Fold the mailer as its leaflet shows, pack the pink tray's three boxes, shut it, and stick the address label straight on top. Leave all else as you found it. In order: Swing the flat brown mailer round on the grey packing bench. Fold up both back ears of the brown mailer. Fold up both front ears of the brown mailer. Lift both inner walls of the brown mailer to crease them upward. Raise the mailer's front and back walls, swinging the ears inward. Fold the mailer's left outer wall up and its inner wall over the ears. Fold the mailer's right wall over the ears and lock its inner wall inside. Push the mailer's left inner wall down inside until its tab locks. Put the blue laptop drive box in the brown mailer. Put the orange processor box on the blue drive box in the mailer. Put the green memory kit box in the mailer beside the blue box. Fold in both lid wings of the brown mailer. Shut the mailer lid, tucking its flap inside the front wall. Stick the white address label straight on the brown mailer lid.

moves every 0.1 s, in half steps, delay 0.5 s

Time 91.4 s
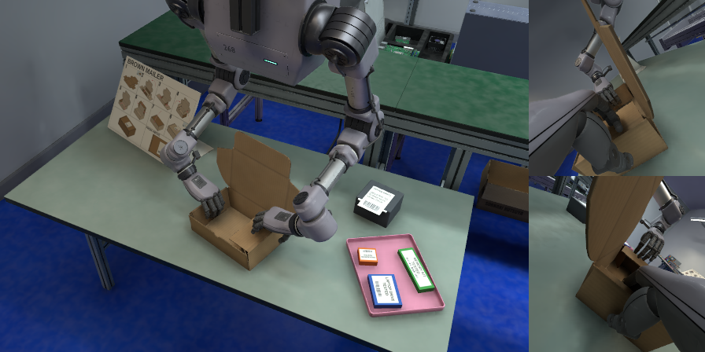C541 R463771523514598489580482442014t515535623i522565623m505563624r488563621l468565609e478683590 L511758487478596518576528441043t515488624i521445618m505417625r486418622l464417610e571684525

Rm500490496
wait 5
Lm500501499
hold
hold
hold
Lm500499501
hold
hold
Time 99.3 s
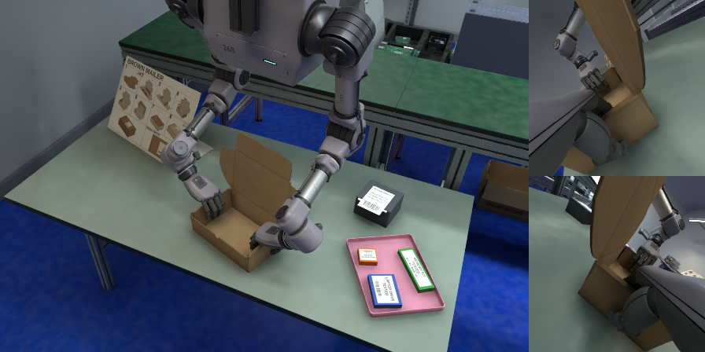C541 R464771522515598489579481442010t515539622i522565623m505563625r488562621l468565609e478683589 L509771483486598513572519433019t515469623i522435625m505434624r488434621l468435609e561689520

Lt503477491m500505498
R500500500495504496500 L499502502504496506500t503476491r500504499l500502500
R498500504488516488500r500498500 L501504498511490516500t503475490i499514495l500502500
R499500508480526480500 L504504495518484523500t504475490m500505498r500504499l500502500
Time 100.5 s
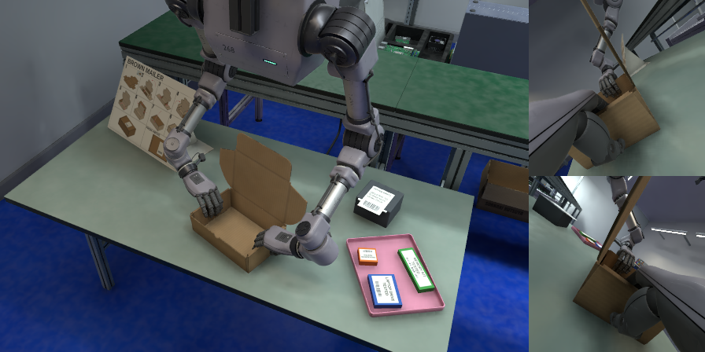C541 R465771523527590467559457432009t512537622i522562623m505562625r488565623l465578609e468681599 L509771482465590524573543447013t512466622i522439625m505436624r488433623l466425609e572689510

R510498493521490518500i499491497m500486494l500498500 L492498508485512478500t505475489i499517494m500508498l500501500
R506498492516492514500m500488495r500496499l500498500 L490498507488510482500t504474488i499516494l500501500
R501498494508496506500t505527486m500489496 Lt504472487i499515495m500505499r500503499l500501500
R502500496l500498500 Lt504471486r500501500l500502500
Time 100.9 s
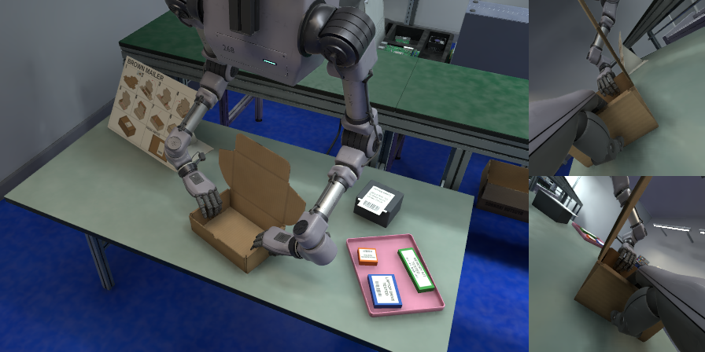C541 R464771523521595475565468432006t513542621i522563623m505563626r488566622l465578609e472681597 L509771481473595519574533441010t514462621i522438624m505436624r488434622l466425609e569689514

R503500497i500494498l500498500 Lm500503499
Rt504528485m500490496r500499500l500498500 Ll500502500
R501500498495504496500l500498500 L497500501505498504500l500502500
R501500503486512487500l500498500 L501500498511492514500
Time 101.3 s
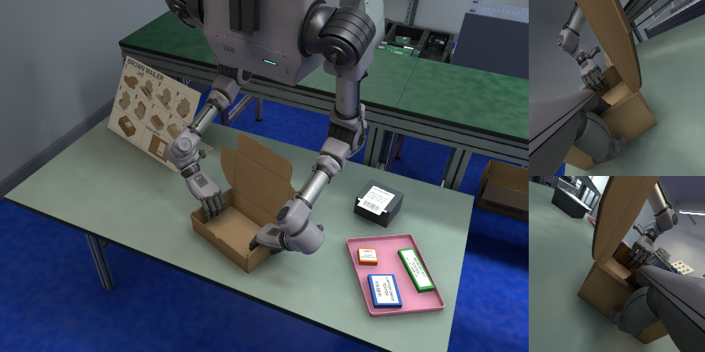C541 R464771523512599488573483434004t514542622i522561623m505560625r488561621l466575609e481681592 L509771481487599511572517433009t514464622i522440624m505439623r488439621l467427609e561689520

R499502506478518480500l500498500 L503500497518486523500
R498502510472522475500r500497499l500498500 L507502494524482530500r500503499l500502500
R494502508471524476500 L508502492524482530500
R492502508477522479500l501496500 L508500491519484526500t505473487m500506498l500503500
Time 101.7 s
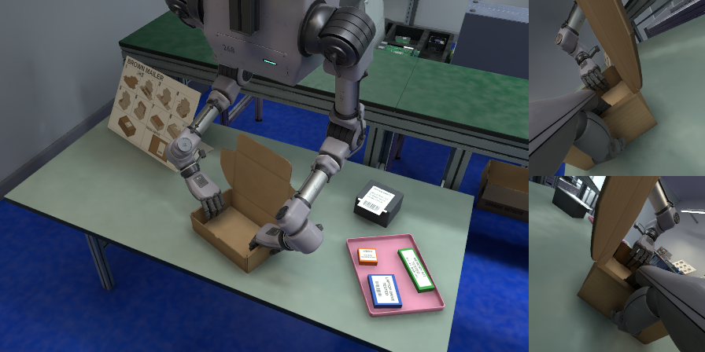C541 R464771523514598487572481433004t513542622i522561623m505560625r488562621l467573609e480681592 L509771481486598512573519434009t514464622i522440624m505439624r488438621l467429609e562689519

Rt507529485r500495498l501495501 L508500491t507473487i499514494m500507497r501507497l501504501
R493500506495506496500 L507498490503494503500l501505501
R496500505505498504500 L502498495496502494500
R501500503514490513500l501493501 L499498502489510484500
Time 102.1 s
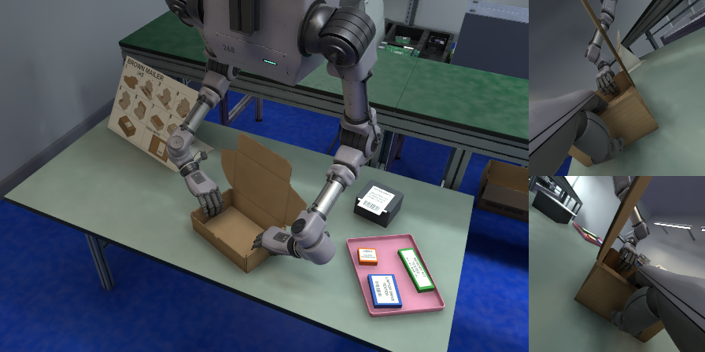C541 R465771523525592468559460430005t512540622i522560622m505560625r488563622l465579608e470680599 L509771481467592524573540445009t512463622i522440624m505437625r488435623l466423609e571689510

R507498499518488514500t506527486i500493498m500488494 L495498507485512480500
R509498495521488516500t506528486i499491497m500485493l500498500 L492498508484514478500t505473488i499518493m500509497l500501500
R506498492517490512500t505527486m500486494r500496499l500497500 L493496506488510482500r500504499l500502500
R502498495508496506500t505528486m500487495 L494496504495504491500
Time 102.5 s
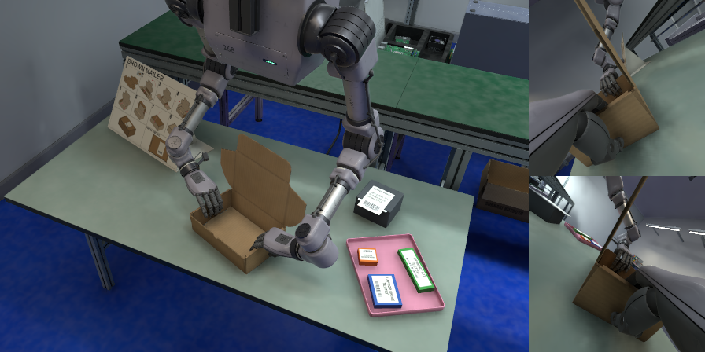C541 R464771523523593471560463429004t512541622i522561622m505561626r488564622l465581609e471680599 L509771480469593522573537443008t512462621i522440624m505437625r488435622l465420609e570690511

R502500496t505529485m500488495r500499500l500497500 Lt505470485i499516494m500505498r500501500l500502500
Rl500497500
Ll500502500
L498500504505498504500
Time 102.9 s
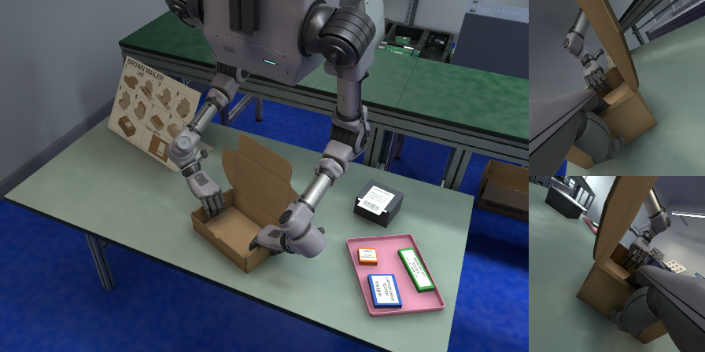C541 R465771523513598487571481432004t513541622i522560622m505559625r488561621l466576609e481681593 L509771481487598512571518432008t513464622i522441624m505440624r488439621l466425609e561690518

R501500498498502499500t504529485l500498500 L502500501510494513500
R501500498496504498500 L503500497517490521500t504469485l500502500
R500500500497506497500 L507500494521486527500
R498500499497506497500r500498500l500498500 L508500492524486530500
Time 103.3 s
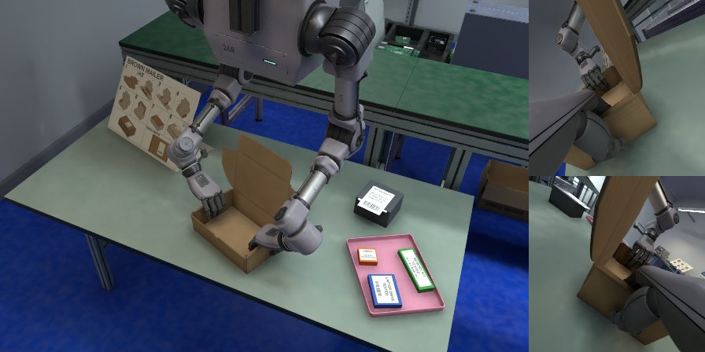C541 R465771523513598488571482432004t513541622i522560622m505559625r488561621l467572609e482681592 L509771481488599512571517432008t513464623i521441625m505440624r488439621l466426609e560689519

R499502502497506497500 L510502491523484532500
R498502504497506497500 L509502489523482532500
R499506506499504497500t505527486m500485493r501494498l500498500 L512502488522484529500
R499510506499504497500t507528485i499493498m500487494l500498500 L513502486521486527500t508469486i499515494m500507497r500506498l501505501
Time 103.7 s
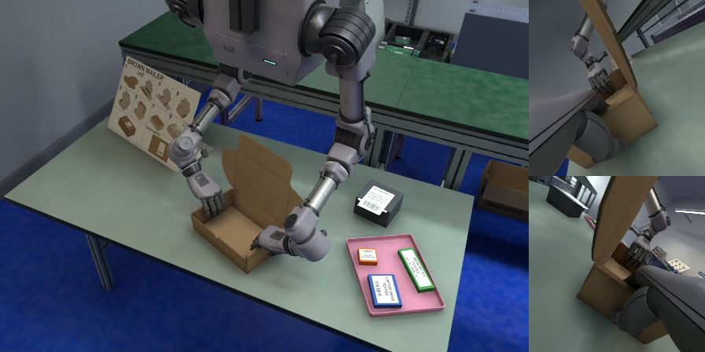C541 R465771523514598485569480430004t512541622i522560622m505560626r488562621l467570609e481680594 L509771480474594521572534440008t512462622i522441625m505438625r488436622l467428609e568690512

hold
L513502486l501507501
R501512507r500494498l500497501
Ll501507502
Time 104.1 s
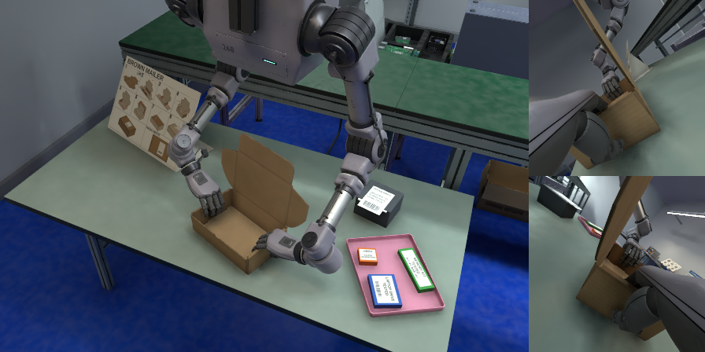C541 R465769522516597482566476429003t512543622i522561623m505561626r488564622l467572609e480680595 L510771481458586529570551450011t511466622i521441624m505439625r488436622l465419608e574690504

Rt506521490i500495499m500488495r500495498l500498501 L513502486511496514500t506473490i499511496m500505497r500505498
R503510503503502499500t505514494i500498500m500490496r500496499l500498500 L512502488506498507500t505481494i499507498m500502498l501507502
R504510500t504509497i500500501m500491497r500496499l500499500 L509500489501502498500t505486497i500505500m500501499r500504499l501506502
R505508498502502501500t503506498i500501501r500497499 L506500492494506489500t504489498i500503500m500501499r500503499
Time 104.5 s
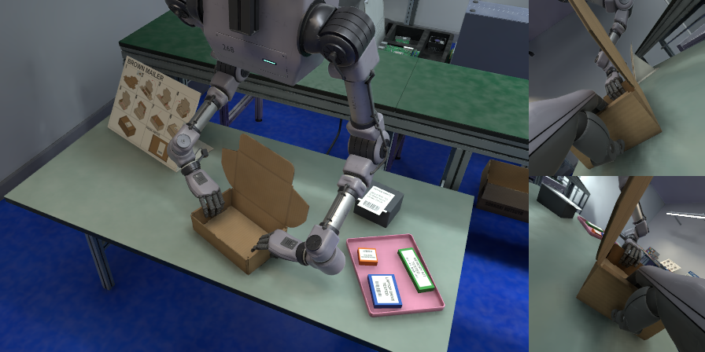C541 R465770522515597482566476429003t512544622i522562623m505562626r488565622l466573609e480680595 L510771480455585529570553452011t512466622i521442623m505440625r488435622l464415608e575689504

R507506494504500502500t503504498i500502500m500492497 L502500495488508482500t503492499i500503500m500501500l501504501
R506502492505498502500t502503499i500502500m500493498r500498499l500499500 L501500498484510476500t502495499i500503499m500502499l500502501
R507500488504498502500t501503499i500503500m500495498r500499500 L498500499480512471500t502497499
R509500489504498502500t501504499m500497499 L498502499477512468500t501498499m500502499r500502499
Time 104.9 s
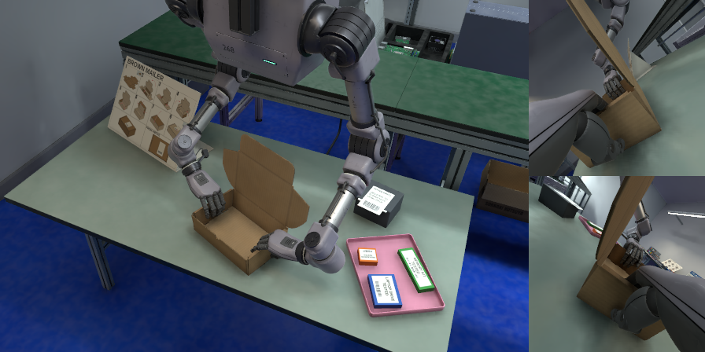C541 R466770522515597483567477429005t513544622i522564624m505563626r488565622l466574609e481680594 L510771479461588525571547448010t512465622i522441624m505439625r488435622l464414608e574689506

R508502491503498503500t501504499i500502501 L498502499478510471500t501497499l500499500
R509502489m500498500r500499500 L501500498481508474500
R508502491 L501500498485508480500t500497500m500500501l500499500
R506502492500500500500i500501500 Li500502500l500499500
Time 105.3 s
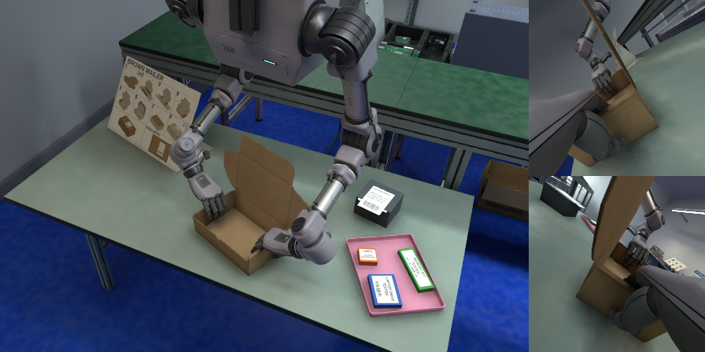C541 R467771521514598486568480430008t514540623i522566624m505560626r488563621l466573609e483680591 L511771478480597514573524436010t514464623i522440625m505438625r488436622l464417610e567689515

Lt500497499
Rt501505498m500499499 Ll500499500
hold
Rt501516494i500497499m500498499r500499500l500499500 Lt500490497i500507498m500503499
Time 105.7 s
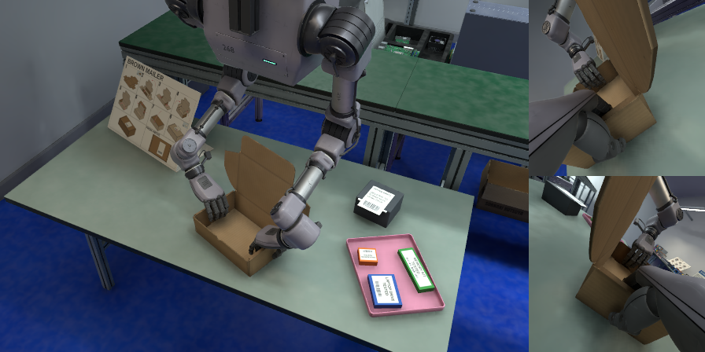C541 R468771520512598487569482430011t514538624i522568625m505560626r488563622l466573609e486680589 L511771478499600501571501429010t514465623i522441624m505439624r488437621l464416610e556689523

Rt503527488i499490497m500495498r500497499 Lt502478491i499513495m500506497r500502500
Rt505536481i499485495m500492497r500496499l500498500 Lt504468485i499518493m500509496r500503499l500501500
Rt505532482m500492497l500498500 Lt504467484i499516493m500507497r500503499
Rt506530483i499493498m500491497r500496499l500498500 L498500504503498503500i499514494m500504498r500503499
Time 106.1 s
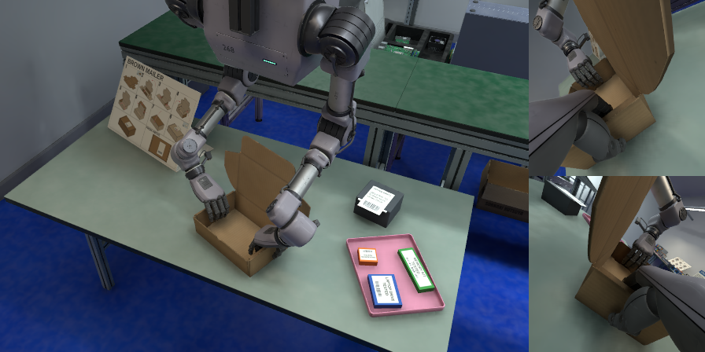C541 R468771520512598487569483430013t514537624i522569625m505560626r488562622l466573609e486680589 L511771478500600500570500429011t514465623i522440625m505439625r488437621l464415610e555688523

R501500498499502497500l500498500 L499498502510498511500l500501500
R501500498497504497500l500498500 L500500500518496519500
R500500500497508497500r500495498l500498500 L503500497525494526500i499514494r500501500
R497500501495508496500m500490496l500498500 L506500496528494530500
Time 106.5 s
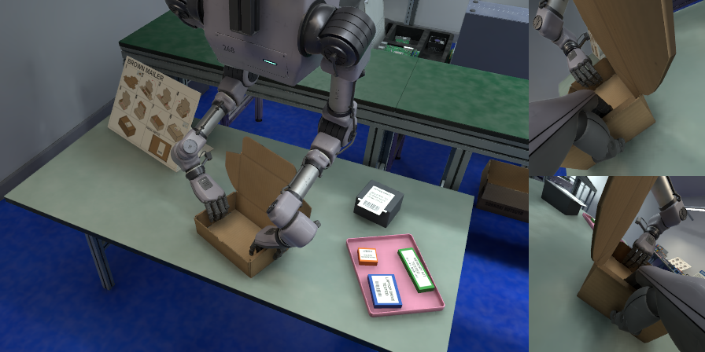C541 R468771520512598487569483430004t513542622i522561623m505561626r488562621l467572609e486681589 L512771477500600499570500429004t513463623i521445624m505444623r488440620l464416610e555689523

R497498501495508496500l500498500 L506500496528494530500
Rt506529484 L504500495521494522500t505473487i499517492m500507497r500504499
R498500499498504499500 L503500497510496511500
Lt506473487r500506498l500502500
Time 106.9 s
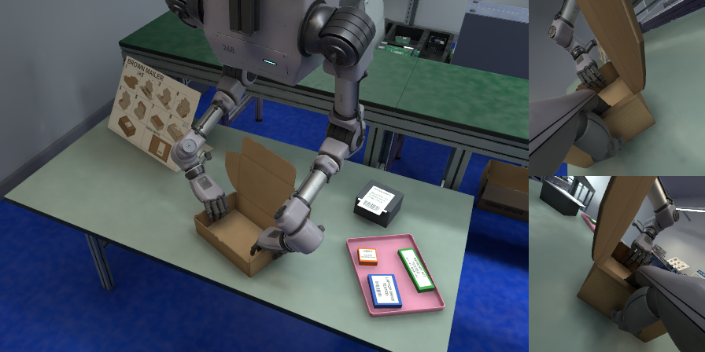C541 R468771520513598486568481429004t513543622i522561623m505561626r488562622l467570609e485681590 L512771477491599508572512431004t512462622i521444624m505442624r488441620l464417610e560689519

hold
hold
hold
R500506500500500500500 L500502500500504500500m500506497r501507497l500502500
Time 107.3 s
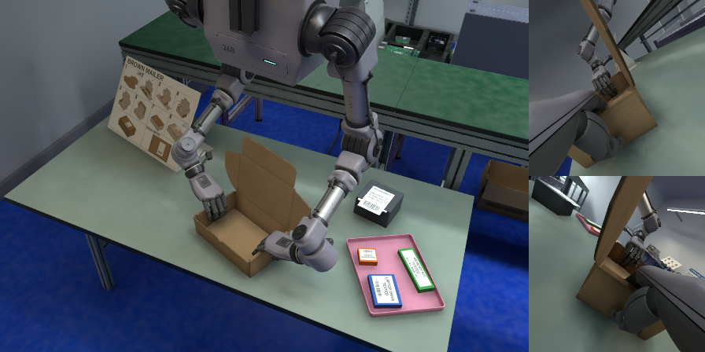C541 R468771520514597483565478427003t512543622i522562623m505562626r488564622l467570609e483680592 L512771477473594523571535439004t511461622i521443624m505441624r488439622l464415609e570690507

R503512499502498501500 L497506501495506496500
R503514497502496501500 L497510503492506492500
R506518496502496501500 L495516502491506490500r500506498l500502500
R509522495504496502500t507527485i499492497m500487494r500496499l500498500 L494520504490506487500
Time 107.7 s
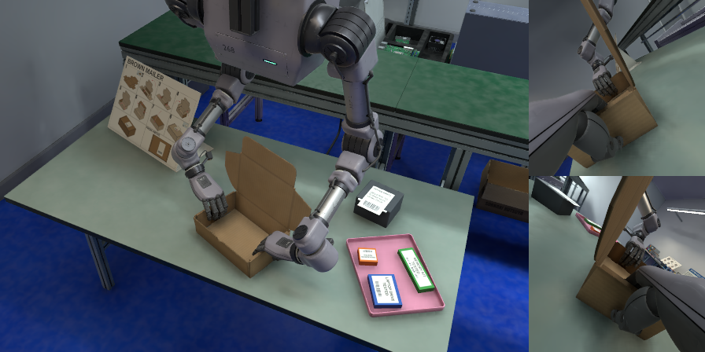C541 R468771520514598483565478427003t512544622i522562623m505562626r488564622l467570609e484680592 L512771477474594523571535439004t511461622i521443624m505441624r488439622l464417609e570690507

R511524494504496500500 L494522504490506489500t507473486i499515493r500503499l500502500
R511524494 L494522504494504493500
R511524496 Lt506474487l500502500
Rt506527486r500496499l500498500
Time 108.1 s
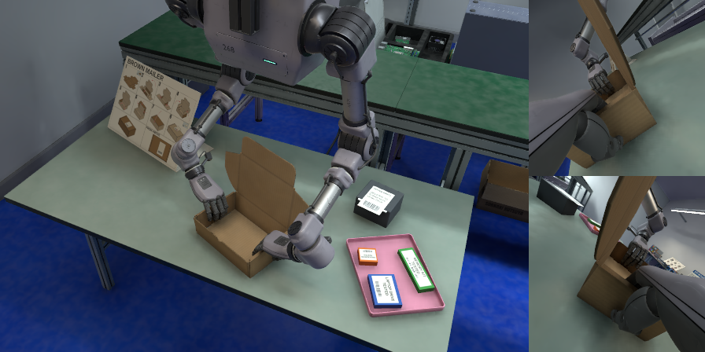C541 R468772520513598484568479429003t512543622i522562623m505561626r488563621l468568609e484680591 L512772476481597517570526433003t512460621i521443624m505441624r488440621l465419609e567690510

hold
R511522496t505521490i500494498m500491497r500497499l500499500 Lt504480492i499512496m500505499r500502500l500501500
R511516496t502507497i500498499m500497499r500499500l500501500 L496516505t501493498i500504499m500502500r500501500
R511512496t500499500i500501500m500501500r500501500 L496510505t500501500i500499500m500499500r500499500l500499500
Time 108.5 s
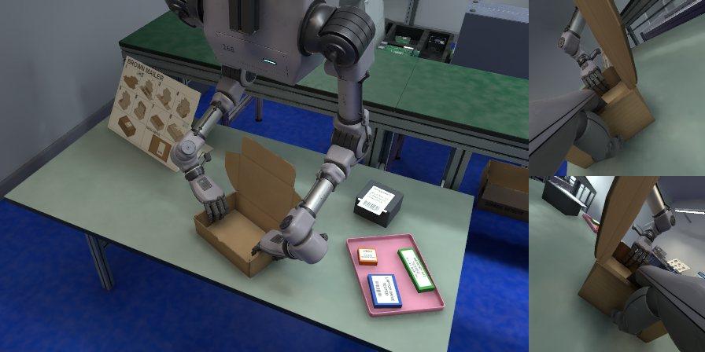C541 R468772520513598486569480431003t513543621i522561623m505560625r488562621l468567609e484681589 L512772476486598514569519430003t514459621i521442624m505441624r488440621l465421609e564691512

R508510497l500502500 L496506505l500498500
R508506497i500502500r500502500l500502500 L496504505i500499500r500499500l499497500
R505500498500500500500t501502499i500502500m500501500r500502500l499502500 Lt500499500i500499500m500499500r500498500
R503498499t501501499i500503500m500503500r500504500l499504500 L499498502t500501500i500497500m500497500r500497500l499497500
R504484502t502493501i501508502m500509500r499507500l499507500 L501484503t500508501i501492501m500492501r499492500l499495500
R505466502t503484501i501514502m500512499r499510500l498509500 L502468505t501516502i501488501m500488501r499489501l498492500
